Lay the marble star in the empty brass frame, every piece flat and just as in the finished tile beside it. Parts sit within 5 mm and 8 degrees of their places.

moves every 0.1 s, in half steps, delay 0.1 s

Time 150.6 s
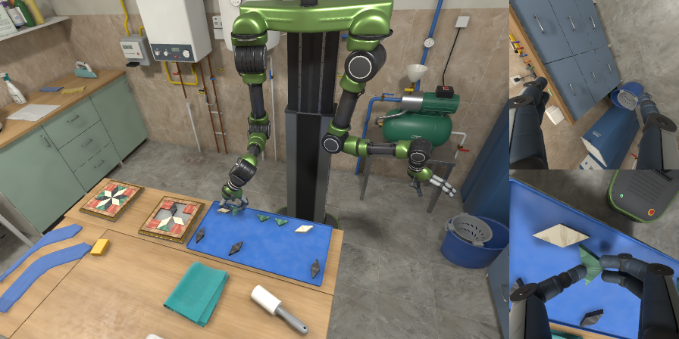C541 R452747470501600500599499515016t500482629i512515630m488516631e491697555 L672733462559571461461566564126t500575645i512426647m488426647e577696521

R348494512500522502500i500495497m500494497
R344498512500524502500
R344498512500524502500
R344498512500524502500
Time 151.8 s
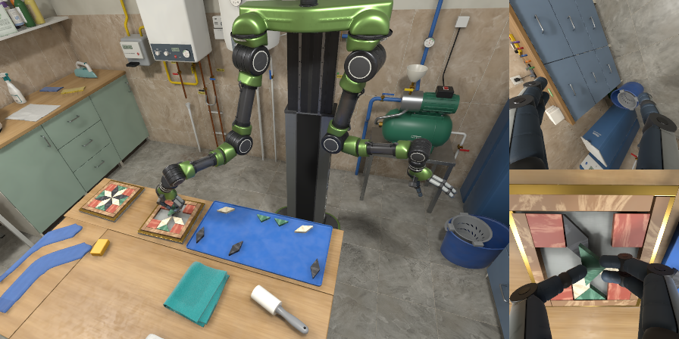C541 R380746474501600500598499478016t500482629i512515630m488516630e463692526 L672733462559571461461566564126t500575645i512426647m488426647e577696521

R418506505500514502500
R448508505
R474510504
R492510503
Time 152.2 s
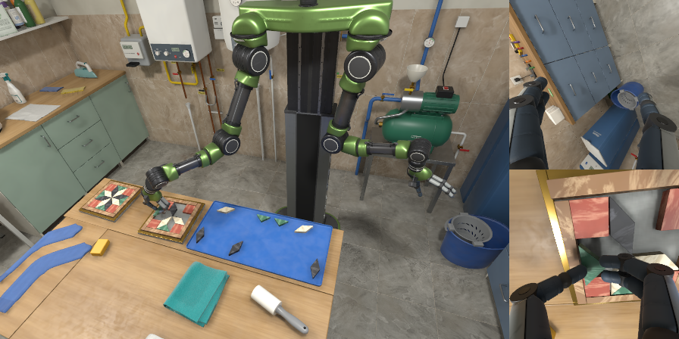C541 R365748475501600500595499470016t500482629i512515630m488516630e451686520 L672733462559571461461566564126t500575645i512426647m488426647e577696521

hold
hold
hold
hold
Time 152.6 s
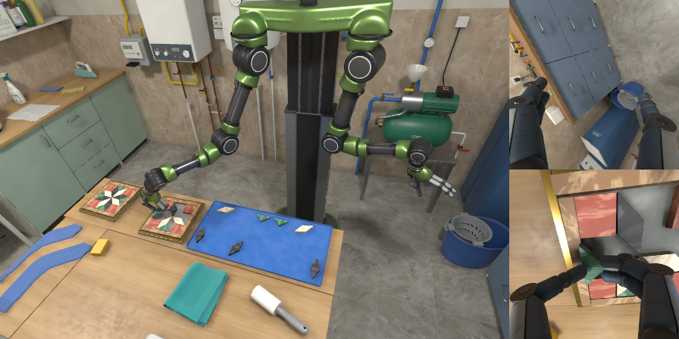C541 R364749475500600500595500469016t500482629i512515630m488516630e450686520 L672733462559571461461566564126t500575645i512426647m488426647e577696521

hold
hold
Rt500508495i500495498
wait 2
R506498502498498502500
R508500503
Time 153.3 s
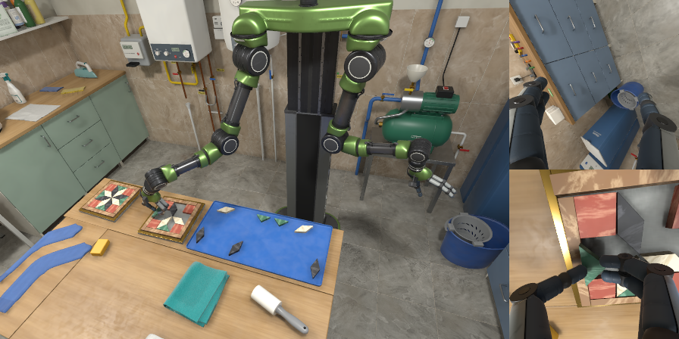C541 R364749475500600500595500469016t500482628i512515631m488516631e451686520 L672733462559571461461566564126t500575645i512426647m488426647e577696521

R510500503
R506500504
R504504502
R502510502
